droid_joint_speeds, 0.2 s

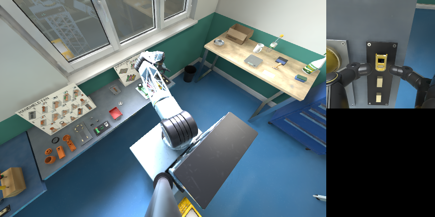R joints 15 89 -49 53 62 59 29, 770 -498 22, 0 -1 -100, 1 -100 1, 34, tips 0 -30 158, 30 125 157, 0 27 160, -30 124 157. Torso joints 633. Camera -12 160 1026, 36 -32 -88, -67 -75 0

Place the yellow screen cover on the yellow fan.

[0.00, 0.01, 0.01, -0.01, 0.00, -0.01, 0.00, 0.78, 0.000, 0.000, 0.000, 0.000, 0.000, 0.000, 0.000, 0.000, 0.000, 0.000, 0.000, 0.000, 0.000]
